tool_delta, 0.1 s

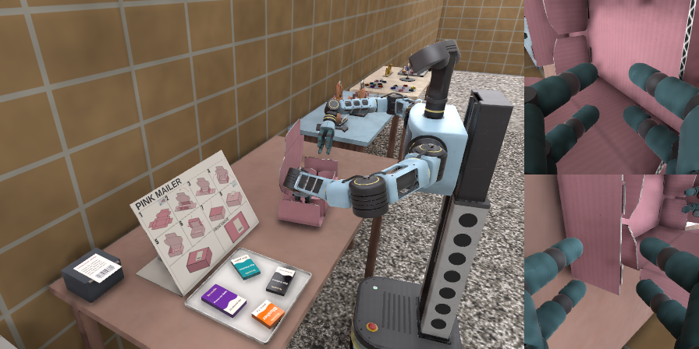R 267 666 1542, -26 62 -74, -20 -78 -59, 40, tips 19 -28 131, 19 28 131, -19 28 131, -19 -29 131. L 158 695 1230, 27 57 77, -19 82 -54, 21, tips 19 20 131, 19 -18 131, -19 -18 131, -19 17 131. Base. Camera 789, -1 46 89, 100 2 0

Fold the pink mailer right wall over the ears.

R500451542500500500500t500500500i500500500m500500500r500500500 L502505505502500499508t500508502i500500500m500500500r500504501 B500500500
